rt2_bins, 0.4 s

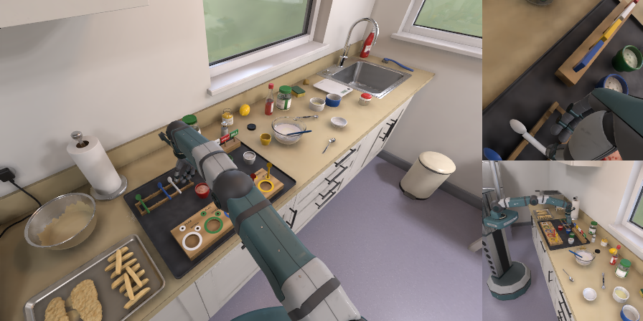R 636 402 48, -38 47 -80, 50 -62 -60, 13, tips 15 33 125, 24 61 126, 7 61 126. Base. Head -2 44. Camera 22 171 752, 71 -2 -70, -3 -100 0

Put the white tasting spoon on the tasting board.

0 126 133 123 128 128 126 222 128 128 128 128 128 128 128 128 128 128 128 128 128 128
